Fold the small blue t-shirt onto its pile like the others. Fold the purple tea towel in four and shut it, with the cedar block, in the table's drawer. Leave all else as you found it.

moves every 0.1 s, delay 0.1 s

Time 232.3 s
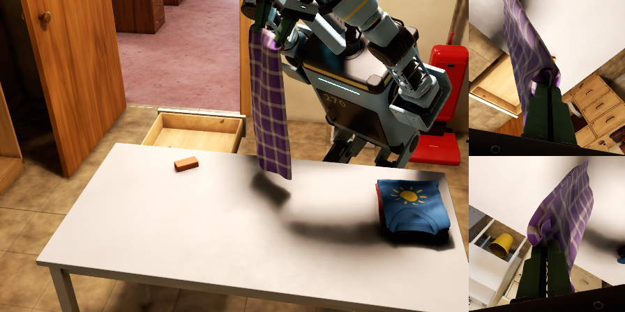C534 R515627598481592466581534547004e517629674 L527627577461592501419466453002e604629584

hold
R482478483491500514500e512496493 L481477484492500515500
R464458468484500527500e521496485 L464457469484500528500
R478479481e503504491 L478478481e504502493
R500518503500501501500e476513504 L500517502500500500500e510511472
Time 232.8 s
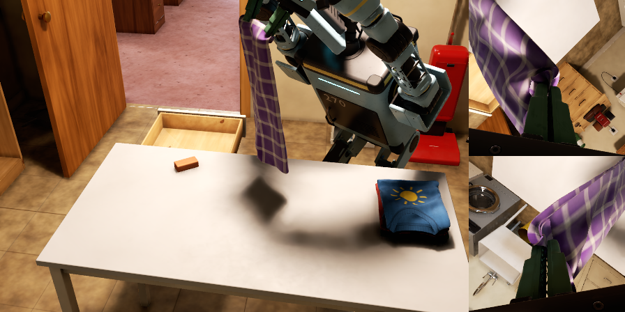C534 R507616590462580454570557542004e522628670 L519617570441580489429442459002e603628587

R509539515506501491500e466519510 L510540514506500490500
R513543519508500487500 L514544519508500487500
R516543520508500486500 L517543520508500486500
R517543520508500486500 L518543519508500486500
R509524511
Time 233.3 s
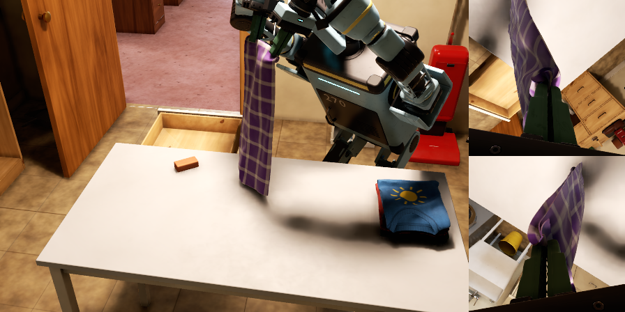C534 R513637599477590463580539546004e507638673 L525637578456590498421460453002e608635572

R496489495499499503500 L496490495499501502500
R489464485494499510500 L488464485494501510500
R487457482492500513500 L486456483492500513500e497482523
R485456481492500513500 L484455482492499514500e496482526
R485456480492500513500 L483455481492499514500e492484529
